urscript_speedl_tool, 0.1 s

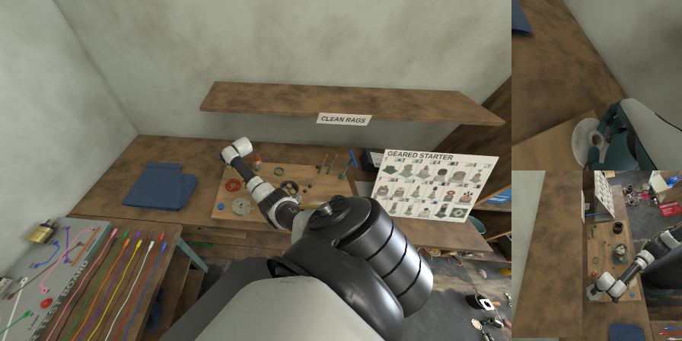R -117 671 632, 0 100 0, -46 0 89, 12, tips 17 27 107, 17 65 108, 6 43 69, -10 40 61, -21 39 55. Base. Head -44 49. Camera 724, 0 75 66, 100 0 0

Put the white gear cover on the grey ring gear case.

speedl(in_tool([-0.003, 0.000, -0.204, 0.00, 0.00, 0.00]), a=5)
rq_move(255)
set_thumb([0.000, 0.000, 0.000])
set_index([0.000, 0.000, 0.000])
set_middle([0.000, 0.000, 0.000])
set_ring([0.000, 0.000, 0.000])
set_little([0.000, 0.000, 0.000])
set_base([0.000, 0.000, 0.00])
set_head([0.00, 0.00])
